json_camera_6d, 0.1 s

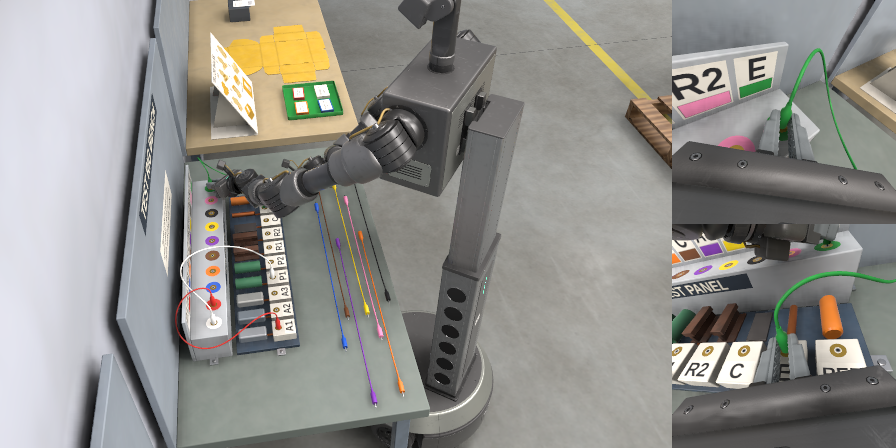R -240 -76 2188, -84 54 6, -36 -64 68, 12. L -424 -138 2171, -73 -4 69, 58 -56 59, 12. Base. Camera 1494, -2 -73 -68
{"right": {"position": [-0.240, -0.076, 2.188], "rotation": [-0.411, -0.549, -0.728, -0.360, -0.635, 0.683], "gripper": 0.012}, "left": {"position": [-0.424, -0.138, 2.171], "rotation": [-0.359, -0.829, -0.428, 0.585, -0.558, 0.589], "gripper": 0.012}, "base": [0.000, 0.000, 0.000]}

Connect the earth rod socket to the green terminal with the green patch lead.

{"right": {"position": [-0.240, -0.060, 2.202], "rotation": [-0.451, -0.525, -0.722, -0.361, -0.632, 0.686], "gripper": 0.000}, "left": {"position": [-0.425, -0.122, 2.187], "rotation": [-0.391, -0.833, -0.390, 0.589, -0.553, 0.589], "gripper": 0.000}, "base": [0.000, 0.000, 0.000]}
